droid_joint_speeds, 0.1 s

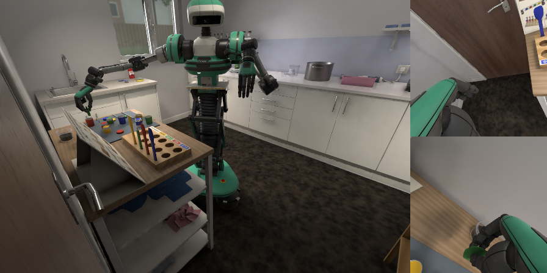R joints 13 73 -10 80 55 -57 30, 481 -612 1013, 0 -1 -100, 85 -53 0, 3, tips 14 38 124, 24 55 126, 6 56 125, -10 42 56, -22 41 51. L joints 19 40 0 132 39 -104 27, 419 266 1128, 0 0 -100, -100 0 0, 96, tips 15 12 123, 21 -106 124, 4 -106 125, -13 -107 122, -28 -104 102. Torso joints 376. Base. Camera 1315 305 1347, -86 -22 -46, -23 97 -3

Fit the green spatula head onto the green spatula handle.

[0.72, -0.47, -0.35, 0.13, -0.53, -0.53, 0.23, 1.00, 0.000, 0.000, 0.000, 0.000, 0.000, 0.000, 0.000, 0.000, 0.000, 0.000, 0.000, 0.000, 0.000, 0.000, 0.000, 0.00, 0.00, 0.00, 0.01, 0.00, -0.01, 0.01, 0.00, 0.000, 0.000, 0.000, 0.000, 0.000, 0.000, 0.000, 0.000, 0.000, 0.000, 0.000, 0.000, 0.000, 0.000, 0.000, 0.000, 0.000, 0.000, 0.00]
